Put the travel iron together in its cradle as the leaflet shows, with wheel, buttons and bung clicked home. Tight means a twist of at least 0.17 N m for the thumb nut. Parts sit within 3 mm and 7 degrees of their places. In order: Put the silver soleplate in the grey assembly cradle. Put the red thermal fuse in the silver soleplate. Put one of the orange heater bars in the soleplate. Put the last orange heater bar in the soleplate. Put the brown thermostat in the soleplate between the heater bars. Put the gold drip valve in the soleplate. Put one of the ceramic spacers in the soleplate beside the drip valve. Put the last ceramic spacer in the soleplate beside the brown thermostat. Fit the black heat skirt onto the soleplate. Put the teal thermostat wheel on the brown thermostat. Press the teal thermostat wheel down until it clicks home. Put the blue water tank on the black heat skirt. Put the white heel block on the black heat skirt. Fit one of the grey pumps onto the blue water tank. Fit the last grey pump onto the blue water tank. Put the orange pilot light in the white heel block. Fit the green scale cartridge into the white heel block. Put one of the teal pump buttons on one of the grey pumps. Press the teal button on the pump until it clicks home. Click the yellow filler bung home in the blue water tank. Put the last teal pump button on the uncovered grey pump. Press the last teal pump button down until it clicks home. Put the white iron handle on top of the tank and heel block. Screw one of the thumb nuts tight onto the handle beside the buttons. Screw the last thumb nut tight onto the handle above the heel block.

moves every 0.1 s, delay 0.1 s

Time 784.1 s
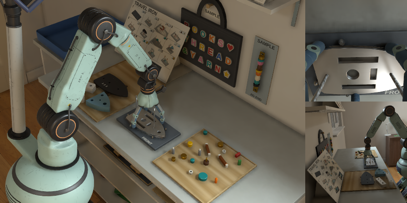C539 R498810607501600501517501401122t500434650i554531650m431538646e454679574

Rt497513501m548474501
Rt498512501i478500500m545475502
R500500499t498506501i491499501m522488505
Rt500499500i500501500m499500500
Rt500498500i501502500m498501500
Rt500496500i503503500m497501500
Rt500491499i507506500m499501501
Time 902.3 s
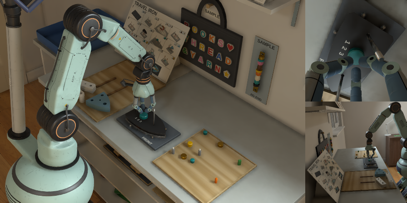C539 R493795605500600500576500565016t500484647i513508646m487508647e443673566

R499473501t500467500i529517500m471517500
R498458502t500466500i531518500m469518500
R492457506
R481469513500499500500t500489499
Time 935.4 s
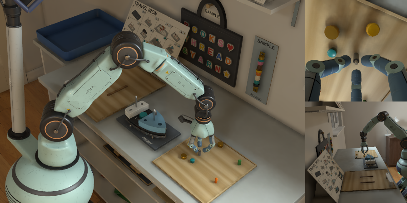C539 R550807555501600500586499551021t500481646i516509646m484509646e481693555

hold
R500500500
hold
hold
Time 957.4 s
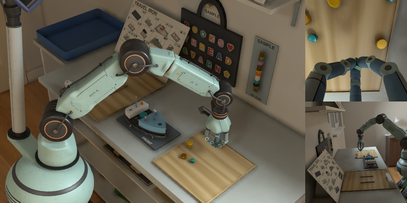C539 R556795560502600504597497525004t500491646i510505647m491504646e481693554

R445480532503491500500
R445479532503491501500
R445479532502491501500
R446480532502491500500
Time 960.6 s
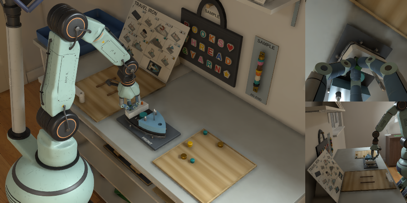C539 R478794607502598517576487564004t500491646i510506647m491505647e432668558

R500500499
R500501500
R500502500
R500503501
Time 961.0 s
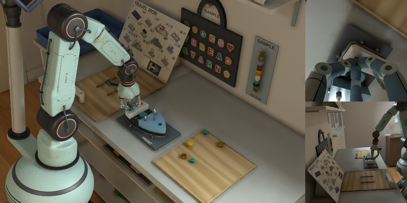C539 R478794607502598517576487564004t500491646i510506647m491505647e432668558

R500503501
R500499500
hold
hold
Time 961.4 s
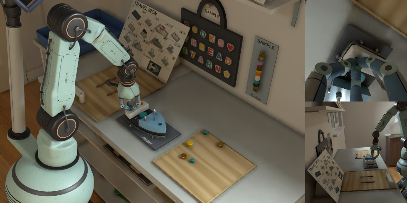C539 R478794607502598517576487564004t500491646i510506647m491505647e432668558

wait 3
R500501500t500506497i484495491m516496492
R500502500t500509495i481493488m519494489
R500502500i480493488
R500503500
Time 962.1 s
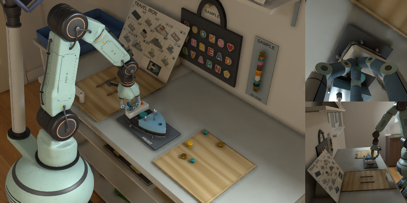C539 R478794607502598517576487564003t500492645i510505646m491505646e433668558

R500503500i481494489
R500503500t500507496
Rm519495489
hold
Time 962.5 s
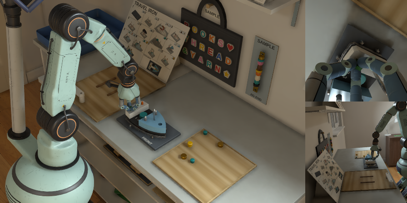C539 R478796607502599517576487564003t500493645i510506646m491505646e434669559

hold
Rt500503498i490497495m510497495
Rt500499500i499500500m500499500
Rt500498500i502501500m498501500
Rt500498500i502501500m498502500
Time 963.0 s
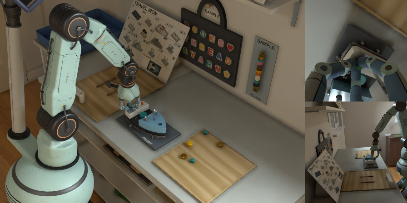C539 R478796607502598517576487564005t500491645i511506647m490505647e434669559

hold
hold
R500498500
R500494500
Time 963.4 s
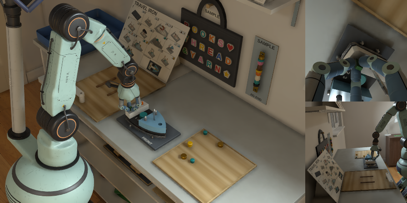C539 R478795607502598517576487564009t500490645i512507647m489506647e433669559

R500491500
R500490500
R501492500
hold
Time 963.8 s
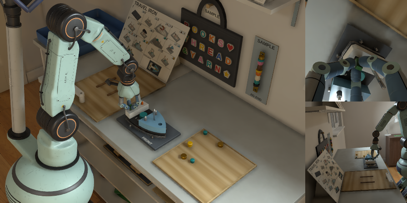C539 R478792607502598517576487564009t500490645i512507647m489506647e431668557

hold
hold
R499496500
R499492500
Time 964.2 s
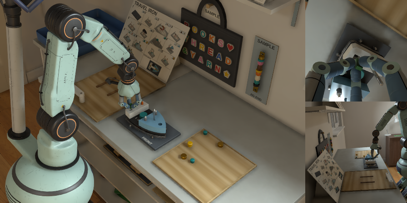C539 R478791607502599517576487564009t500490645i512507647m489506647e430668556

R500493500
hold
hold
hold
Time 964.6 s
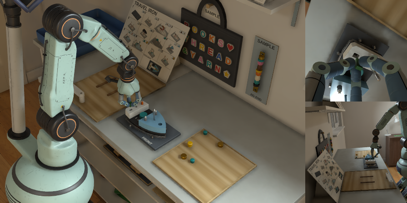C539 R478789607502599517576487564009t500490645i512507647m489506647e429667555

R500505501498500500500
R500508503495500501500
R501505506490500501500
R502500506486500501500
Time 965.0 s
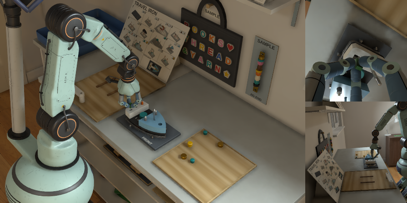C539 R478791608501600509576493564009t500490645i512507647m489506647e433668559

R502499504490500501500
Ri499500500
hold
hold
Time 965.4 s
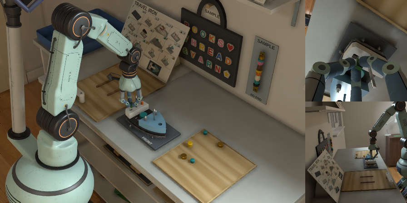C539 R479791609500600500576500565009t500490645i512507647m489506647e435669562

hold
Rt500502501i495497500m505497500
hold
Rt500503501i499500500m501500500
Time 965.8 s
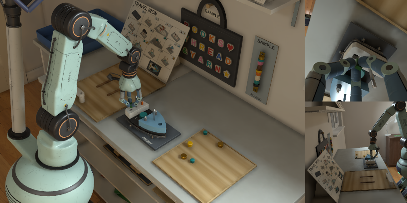C539 R479791609500600500576500565006t500491646i511506648m490505648e435669562

Rt500501500i496498498m504498498
Rt500510494i483491489m517491489
Rt500519487i472484479m528484478
Rt500523483i467482472m533482471
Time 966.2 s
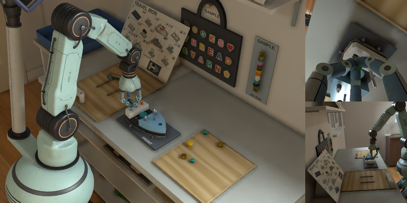C539 R479791609500600500576500565000t500498642i507501645m493501645e435669562

R499502500t500520486i468484473m533485473
R499504499t500516489i472485475m530486475
R499506499t500492505i501502502m500503502
R499504499t500496505i497500501m504501501
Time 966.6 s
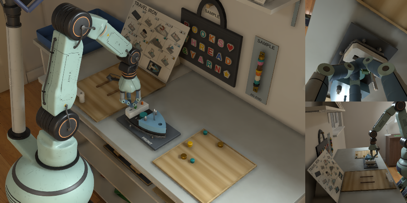C539 R478792609500600500576500565000t500498642i508502646m491502646e436670562

Rm505500500
R500500500t500498501i494499497m507499497
R500501500t500509495i480491488m521491487
R500503500t500506497i484493491m517493491
R500505500t500500501i491497496m509497496
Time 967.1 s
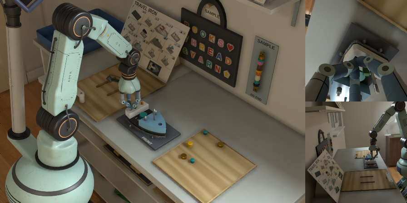C539 R478793608500600500576500565000t500498644i508503648m491503648e436670563

R500506500t500498500i493497496m508498496
R500507500i493497496
R500507500
R500507500
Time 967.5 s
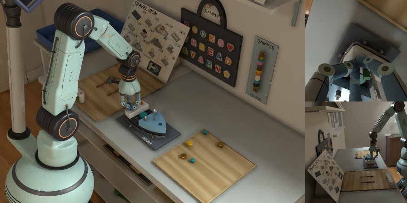C539 R478796608500600500576500565000t500496644i509503648m491503648e437671564

R500506500i493498497m508499497
R500506499i493499497m507500497
Rt500499500
hold
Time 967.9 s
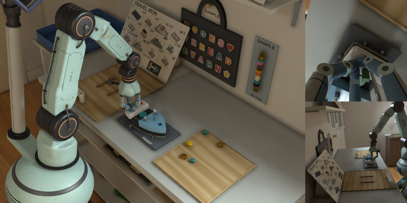C539 R478797608500600501576499565000t500495644i509503647m491502647e438671565

hold
Ri494500498m506501498
R500506500t500499500
R500507500
R500508500
R500509499
R500510499t500499500
Rm506502499
Rt500498501i495501499
Rm505503499
hold
R499508499t500498501i496502499m504504499
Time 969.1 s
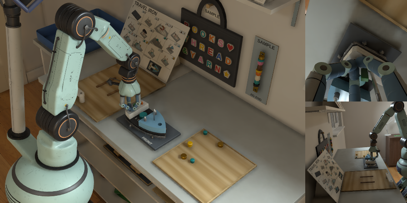C539 R478797609501600501576499565000t500494643i509502646m491502646e438671565

R499504499t500494501i500504500m500506500
R500499499t500489502i505507501m495509501
R500494500t500489502i507507502m493508502
R500489500i506505502
R500487500t500499501m497501501
